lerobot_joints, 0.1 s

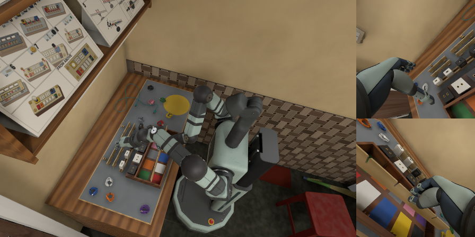R joints 146 -13 55 129 53 10 48, 408 -3 104, 9 0 -100, 99 -8 9, 0, tips 12 34 103, 20 43 106, 5 44 105, -9 36 47. L joints 153 11 38 99 41 -18 -6, 551 109 257, 0 0 -100, -100 0 0, 81, tips 13 10 103, 18 -89 104, 3 -89 105, -11 -90 102. Torso joints 638. Base. Camera 292 559 1224, 4 -59 -81, -97 -21 10
{"right_j1.pos": 145.6, "right_j2.pos": -12.9, "right_j3.pos": 54.9, "right_j4.pos": 128.7, "right_j5.pos": 53.4, "right_j6.pos": 9.9, "right_j7.pos": 47.5, "right_grip.pos": 0, "right_thumb_x.pos": 12.2, "right_thumb_y.pos": 33.9, "right_thumb_z.pos": 103.4, "right_index_x.pos": 20.0, "right_index_y.pos": 42.6, "right_index_z.pos": 105.6, "right_middle_x.pos": 5.2, "right_middle_y.pos": 43.9, "right_middle_z.pos": 104.8, "right_ring_x.pos": -8.7, "right_ring_y.pos": 35.9, "right_ring_z.pos": 46.9, "left_j1.pos": 152.5, "left_j2.pos": 11.4, "left_j3.pos": 37.8, "left_j4.pos": 99.0, "left_j5.pos": 40.8, "left_j6.pos": -18.3, "left_j7.pos": -6.2, "left_grip.pos": 100, "left_thumb_x.pos": 12.6, "left_thumb_y.pos": 10.3, "left_thumb_z.pos": 103.3, "left_index_x.pos": 17.7, "left_index_y.pos": -89.0, "left_index_z.pos": 104.3, "left_middle_x.pos": 3.4, "left_middle_y.pos": -89.5, "left_middle_z.pos": 105.3, "left_ring_x.pos": -10.6, "left_ring_y.pos": -90.1, "left_ring_z.pos": 102.1, "t1.pos": 637.6, "forward.pos": 0.0, "left.pos": 0.0, "turn_left.pos": 0.0}

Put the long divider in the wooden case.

{"right_j1.pos": 145.2, "right_j2.pos": -13.2, "right_j3.pos": 54.5, "right_j4.pos": 128.7, "right_j5.pos": 53.3, "right_j6.pos": 10.4, "right_j7.pos": 47.8, "right_grip.pos": 0, "right_thumb_x.pos": 17.6, "right_thumb_y.pos": 62.5, "right_thumb_z.pos": 87.7, "right_index_x.pos": 15.0, "right_index_y.pos": 24.6, "right_index_z.pos": 96.6, "right_middle_x.pos": 3.2, "right_middle_y.pos": 28.0, "right_middle_z.pos": 94.8, "right_ring_x.pos": -8.6, "right_ring_y.pos": 35.5, "right_ring_z.pos": 47.2, "left_j1.pos": 152.5, "left_j2.pos": 11.4, "left_j3.pos": 37.8, "left_j4.pos": 99.0, "left_j5.pos": 40.8, "left_j6.pos": -18.3, "left_j7.pos": -6.2, "left_grip.pos": 100, "left_thumb_x.pos": 12.6, "left_thumb_y.pos": 10.3, "left_thumb_z.pos": 103.3, "left_index_x.pos": 17.7, "left_index_y.pos": -89.0, "left_index_z.pos": 104.3, "left_middle_x.pos": 3.4, "left_middle_y.pos": -89.5, "left_middle_z.pos": 105.3, "left_ring_x.pos": -10.6, "left_ring_y.pos": -90.1, "left_ring_z.pos": 102.1, "t1.pos": 637.6, "forward.pos": 0.0, "left.pos": 0.0, "turn_left.pos": 0.0}
